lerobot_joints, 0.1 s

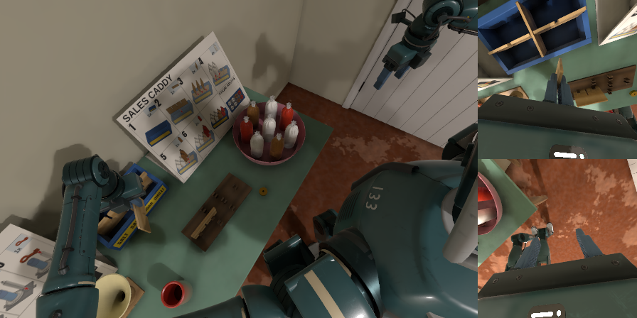R joints 119 76 -106 120 -79 96 -136, 366 -333 231, 1 0 -100, 0 -100 0, 70. L joints 116 76 -121 94 96 -84 10, 427 460 151, 0 -1 -100, -11 -99 1, 4. Torso joints 405. Base. Camera 121 276 762, 41 -18 -89, -49 -87 -5
{"right_j1.pos": 118.6, "right_j2.pos": 75.8, "right_j3.pos": -106.2, "right_j4.pos": 119.7, "right_j5.pos": -78.5, "right_j6.pos": 96.2, "right_j7.pos": -136.5, "right_grip.pos": 64, "left_j1.pos": 116.0, "left_j2.pos": 76.2, "left_j3.pos": -121.2, "left_j4.pos": 94.4, "left_j5.pos": 96.1, "left_j6.pos": -83.8, "left_j7.pos": 9.9, "left_grip.pos": 4, "t1.pos": 404.6, "forward.pos": 0.0, "left.pos": 0.0, "turn_left.pos": 0.0}

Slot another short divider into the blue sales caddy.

{"right_j1.pos": 118.6, "right_j2.pos": 75.8, "right_j3.pos": -106.2, "right_j4.pos": 119.7, "right_j5.pos": -78.5, "right_j6.pos": 96.2, "right_j7.pos": -136.5, "right_grip.pos": 64, "left_j1.pos": 113.6, "left_j2.pos": 73.6, "left_j3.pos": -120.3, "left_j4.pos": 83.9, "left_j5.pos": 97.4, "left_j6.pos": -83.2, "left_j7.pos": 11.4, "left_grip.pos": 0, "t1.pos": 404.7, "forward.pos": 0.0, "left.pos": 0.0, "turn_left.pos": 0.0}
